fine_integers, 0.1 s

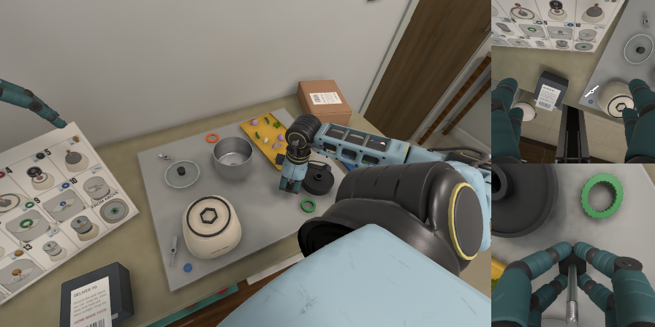R 290 -446 51, 0 0 -100, -44 90 0, 1, tips 19 -9 130, 19 8 131, -19 7 131, -19 -8 131. L 577 1 380, 0 0 -100, 0 -100 0, 112, tips 19 66 131, 19 -66 131, -19 -66 131, -19 66 131. Base. Head -46 50. Camera 106 -58 652, 44 -46 -77, -72 -69 0
28969,-44579,5093,-7009,30613,12,80,1910,-881,13033,1857,819,13077,-1857,704,13077,-1857,-788,13109,57750,70,38011,-31392,-2,39,11170,1857,6609,13105,1857,-6610,13103,-1857,-6610,13103,-1857,6612,13102,0,0,0,-8105,8797

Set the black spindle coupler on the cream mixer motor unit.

29003,-44601,6306,-7016,30626,10,0,1811,-98,12722,1857,-548,12408,-1857,-545,12458,-1857,696,12420,57760,53,38031,-31396,-2,44,11170,1857,6609,13105,1857,-6610,13103,-1857,-6610,13103,-1857,6612,13102,-22,-13,-1,-8102,8798
